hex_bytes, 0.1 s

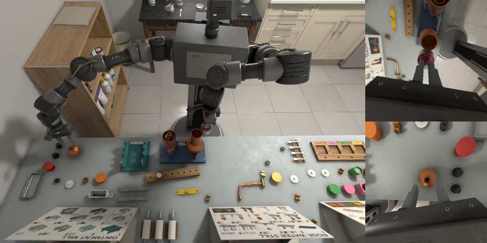R -638 982 489, 6 97 -25, -97 0 -24, 41. L 120 758 480, 0 100 0, -1 0 100, 13. Base. Camera 1090, 1 84 54, 100 -1 0

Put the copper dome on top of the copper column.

800800800800800800A0E88F802824800800800FEE800800800
